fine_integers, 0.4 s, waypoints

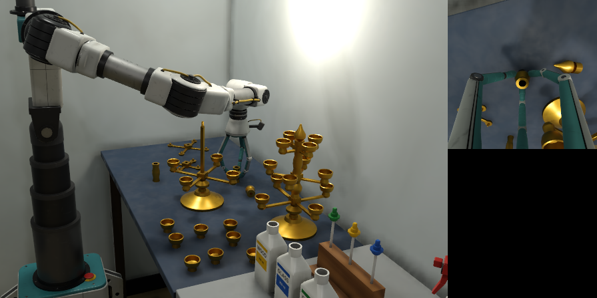R 609 -141 33, 0 0 -100, -64 -77 0, 30, tips 0 -22 198, 18 11 199, -19 10 198. Base. Camera -6 -1597 719, 34 87 -35, 93 -35 2
60851,-14125,3290,29537,-10697,41,3003,0,-2157,19817,1833,1078,19867,-1870,1043,19829,0,0,0

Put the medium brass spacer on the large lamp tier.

60892,-14144,5944,29536,-10700,42,1503,0,-1104,19498,195,168,19304,-335,214,19299,8,-12,1
